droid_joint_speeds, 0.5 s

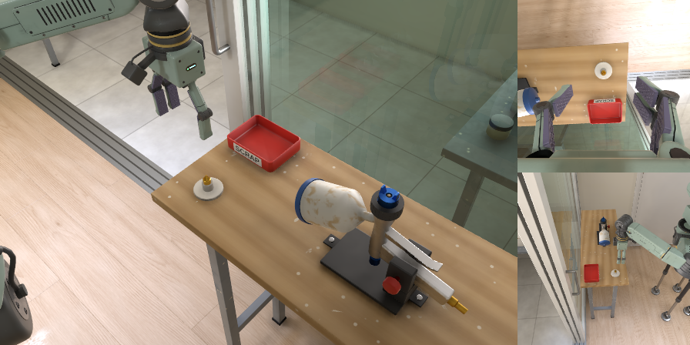R joints -66 110 70 108 64 102 141, 647 49 195, 0 0 -100, 18 98 0, 93. Torso joints 599. Base. Camera 219 -448 714, 54 44 -72, 59 -80 -5

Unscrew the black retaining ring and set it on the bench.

[0.61, 0.08, 0.07, -0.15, -0.02, -0.03, 0.14, 0.42, 0.000, 0.000, 0.000, 0.000]
